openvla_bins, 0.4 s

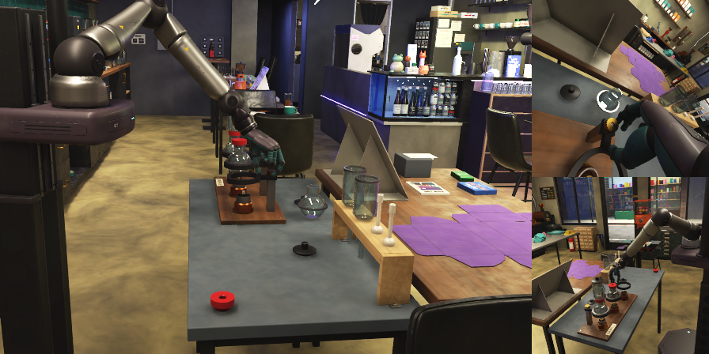R 2 -19 1597, -3 96 26, 99 7 -15, 36, tips 15 23 124, 25 77 126, 6 71 125, -10 40 66, -21 40 59. Base. Camera 544, 3 -97 -26

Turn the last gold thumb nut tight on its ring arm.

148 121 155 128 128 128 84 128 128 128 128 128 128 128 128 128 128 128 128 128 128 128 128 128 128
